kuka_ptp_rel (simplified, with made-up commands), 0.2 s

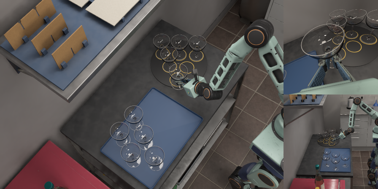R joints 12 49 37 129 34 -58 147, 585 118 92, 80 -4 -60, -5 -100 0, 8. Torso joints 434. Camera -47 771 1623, 41 -26 -88, -67 -73 -9

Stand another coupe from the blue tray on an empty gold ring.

PTP_REL {A1 4.36, A2 -0.61, A3 -1.53, A4 1.16, A5 -2.96, A6 0.77, A7 1.46}
GRIP(5.6)
